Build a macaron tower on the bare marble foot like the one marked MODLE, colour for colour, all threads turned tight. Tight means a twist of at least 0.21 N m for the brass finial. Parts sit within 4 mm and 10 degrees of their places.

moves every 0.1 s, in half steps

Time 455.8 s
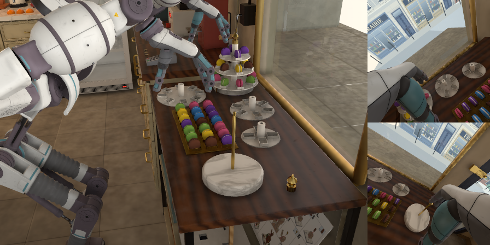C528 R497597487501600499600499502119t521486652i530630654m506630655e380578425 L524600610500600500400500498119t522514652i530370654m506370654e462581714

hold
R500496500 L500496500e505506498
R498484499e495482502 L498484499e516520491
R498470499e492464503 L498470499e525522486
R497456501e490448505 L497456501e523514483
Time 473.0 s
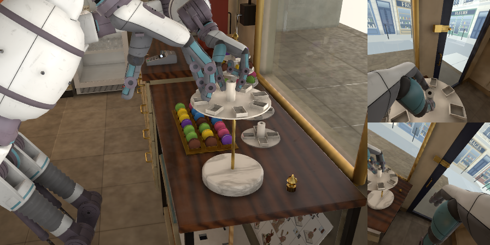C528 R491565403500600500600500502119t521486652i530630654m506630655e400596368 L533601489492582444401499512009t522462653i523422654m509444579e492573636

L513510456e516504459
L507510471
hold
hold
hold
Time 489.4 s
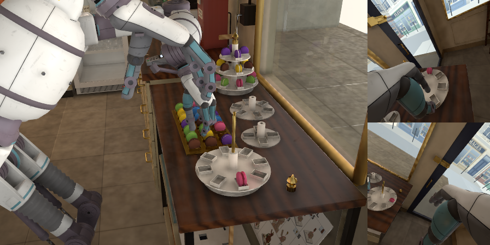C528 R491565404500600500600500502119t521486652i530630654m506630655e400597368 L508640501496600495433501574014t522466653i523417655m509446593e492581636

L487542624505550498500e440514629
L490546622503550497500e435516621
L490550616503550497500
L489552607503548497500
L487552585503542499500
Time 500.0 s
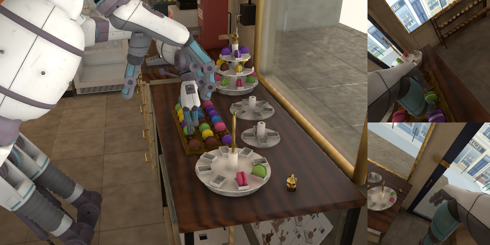C528 R491565403500600500600500502119t521486652i530630654m506630655e400597368 L501666548500600500482500598015t521467653i523417655m509446593e461601680

Lt500496500i501505500
Lt500494500i501507500
Li501507500
Lt500499500i500502500
Lt500496498i500505498m500500499
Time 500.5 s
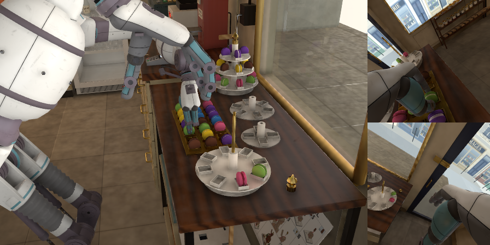C528 R491565403500600500600500502119t521486652i530630654m506630655e400597368 L501666548500600500482500598009t521463654i523422656m509446593e461601680

Lt501493498i501507498m500501496
hold
L500498500m500500496
L500482500i501507498m500500496
L500460500m500500496e503472503
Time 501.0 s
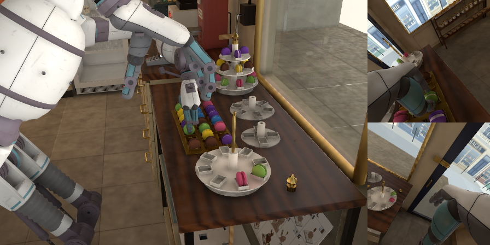C528 R491565404500600500600500502119t521486652i530630654m506630655e400597368 L501664548500600500482500598008t522463653i524423655m509446587e461600680

L501440487500496500500m500500496
L505430465500490500500
L509440431500482500500m500499497
L515466399500476500500
L519490377500474500500e583500399
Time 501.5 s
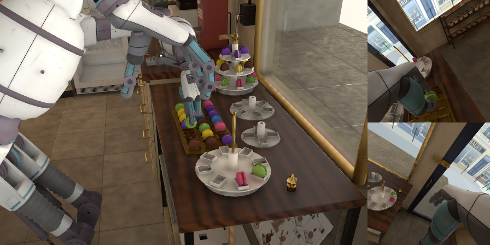C528 R490565404500600500600500502119t521486652i530630654m506630655e400597368 L504651533499600500469500595008t522463653i524423655m509445582e470594671

Re498498499 L521500371501474498500m500499498e583502388
L522500374501474498500e577506382
L520500373499472497500e570512377
L527498373499470497500e563508374
L530500375499470497500e555506371
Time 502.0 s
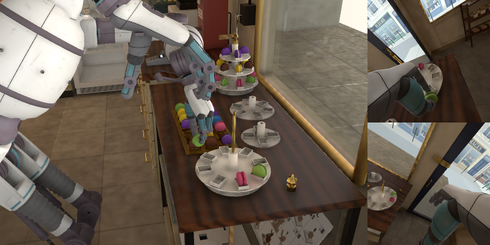C528 R491565404500600500600500502119t521486652i530630654m506630655e400596368 L510651501499600501447499585009t522463653i524423655m509445580e489595641

L534500376499470497500e547506366
L537500375499468497500e538508365
L539500380499466497500e530508364
L538504388499464497500e522508369
L531508407499466497500e514506390
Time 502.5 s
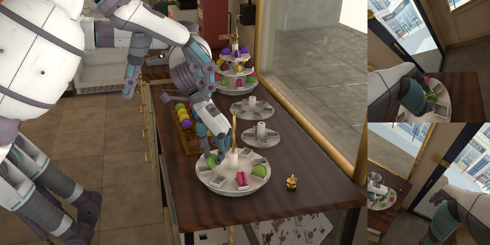C528 R491565403500600500600500502119t521486652i530630654m506630655e400596368 L520651471499600500425499566009t522463653i524423655m509445580e499596608

L523508429499472497500
L514508456499482497500
L507504481
hold
hold
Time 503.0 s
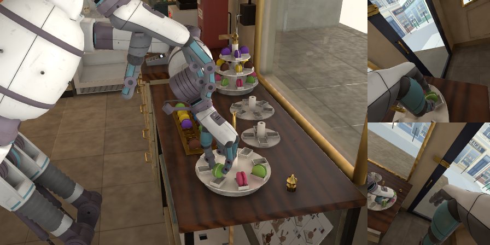C528 R491565404500600500600500502119t521486652i530630654m506630655e400596368 L522652464500600500418500558009t522463653i524423655m509445580e500597595

hold
L498512499501496498500
L497522497500494500500
L496528499500494500500
L500524500
